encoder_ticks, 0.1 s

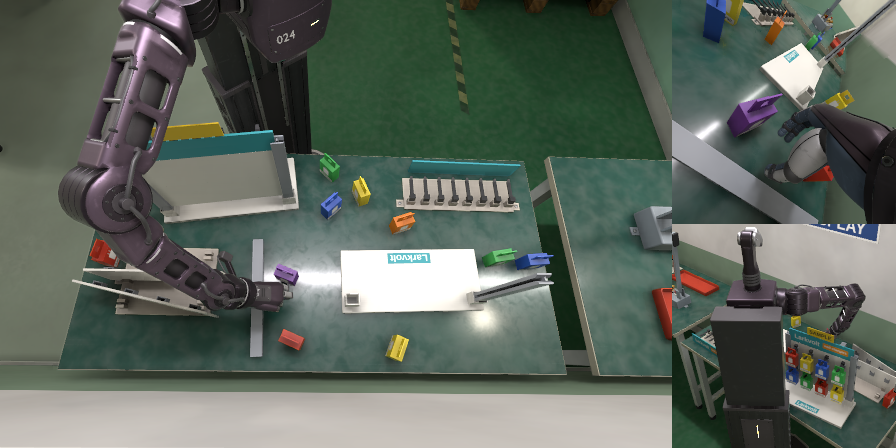R joints 72 54 -139 75 13 18 53, 408 -308 68, -3 -5 -100, 55 83 -6, 41, tips 12 13 105, 20 66 105, 5 66 105, -8 34 56, -18 33 50. Torso joints 775. Base. Camera 581 -285 920, -25 24 -94, 60 80 4
2868,2668,471,2905,2198,2254,2648,41,12,13,105,20,66,105,5,66,105,-8,34,56,-18,33,50,775,0,0,2048

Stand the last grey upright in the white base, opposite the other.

2834,2645,460,2783,2122,2413,2785,40,12,12,105,20,66,105,5,66,105,-8,34,56,-18,33,50,775,0,0,2048
